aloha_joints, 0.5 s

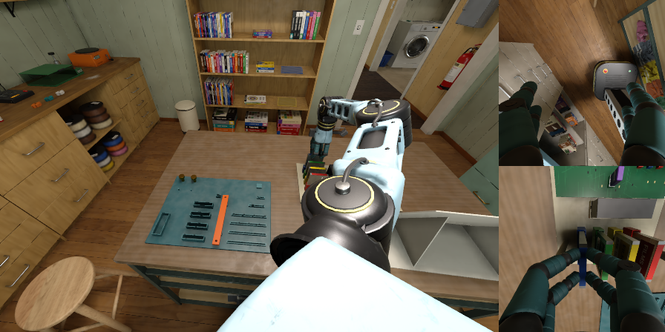R joints 69 97 -99 49 -68 71 8, 220 -750 125, -2 2 -100, -50 86 3, 2, tips 19 -8 130, 19 11 131, -19 10 131, -19 -9 131. L joints 98 104 -96 139 -90 93 -55, 300 357 230, 0 0 -100, 0 -100 0, 112, tips 19 66 131, 19 -66 131, -19 -66 131, -19 66 131. Torso joints 757. Base. Head -55 44. Camera 99 -68 661, 41 -59 -70, -82 -57 0
[1.717, 1.811, -1.682, 2.422, -1.573, 1.615, -0.958, 1.00, 0.019, 0.066, 0.131, 0.019, -0.066, 0.131, -0.019, -0.066, 0.131, -0.019, 0.066, 0.131, 1.212, 1.688, -1.732, 0.862, -1.186, 1.243, 0.142, 0.02, 0.019, -0.008, 0.130, 0.019, 0.011, 0.131, -0.019, 0.010, 0.131, -0.019, -0.009, 0.131, 0.757, 0.000, 0.000, 0.000, -0.958, 0.769]

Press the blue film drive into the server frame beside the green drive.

[1.717, 1.810, -1.682, 2.423, -1.573, 1.615, -0.957, 1.00, 0.019, 0.066, 0.131, 0.019, -0.066, 0.131, -0.019, -0.066, 0.131, -0.019, 0.066, 0.131, 1.187, 1.661, -1.776, 0.837, -1.132, 1.199, 0.125, 0.00, 0.019, 0.018, 0.115, 0.019, -0.028, 0.100, -0.019, -0.029, 0.100, -0.019, 0.029, 0.101, 0.757, 0.000, 0.000, 0.000, -0.958, 0.769]
